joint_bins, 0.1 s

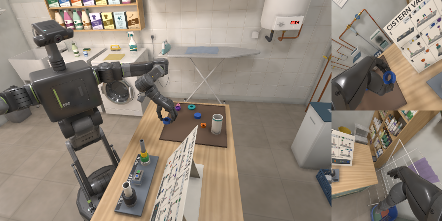R joints 112 42 -70 77 -103 97 -148, 544 -269 1318, 0 0 -100, 100 0 0, 96, tips 15 -12 123, 21 106 124, 4 106 125, -13 107 122, -28 104 102. L joints 82 70 -76 124 54 -96 86, 431 350 1057, 0 1 -100, -79 -61 -1, 37, tips 15 -20 124, 24 -72 125, 6 -72 125, -10 -42 56, -22 -42 51. Torso joints 346. Base. Camera 1071 -82 1654, -68 46 -57, 59 80 -6

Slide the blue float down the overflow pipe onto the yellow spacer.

128 128 128 128 128 128 128 255 128 128 128 128 128 128 128 128 128 128 128 128 128 128 128 130 113 127 128 128 117 138 59 128 128 128 128 128 128 128 128 128 128 128 128 128 128 128 128 128 128 128
